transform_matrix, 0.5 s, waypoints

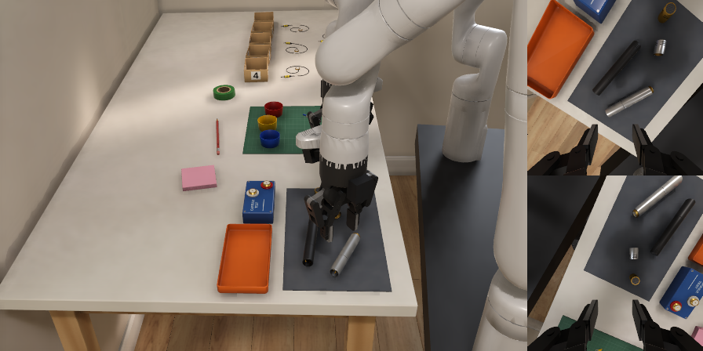R 352 -39 128, 0 0 -100, 82 57 0, 46. L 330 194 109, 0 0 -100, -73 -68 0, 46. Camera 294 931 730, 18 -80 -58, -98 -19 -4
right matrix: -0.566 0.825 0.004 0.352 0.825 0.566 -0.001 -0.039 -0.003 0.003 -1.000 0.128; gripper: 0.046
left matrix: 0.678 -0.735 0.000 0.330 -0.735 -0.678 0.002 0.194 -0.001 -0.001 -1.000 0.109; gripper: 0.046

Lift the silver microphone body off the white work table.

right matrix: -0.566 0.825 0.004 0.352 0.825 0.566 -0.002 -0.039 -0.004 0.002 -1.000 0.128
left matrix: 0.183 -0.983 0.000 0.326 -0.983 -0.183 0.003 0.186 -0.003 -0.001 -1.000 0.091
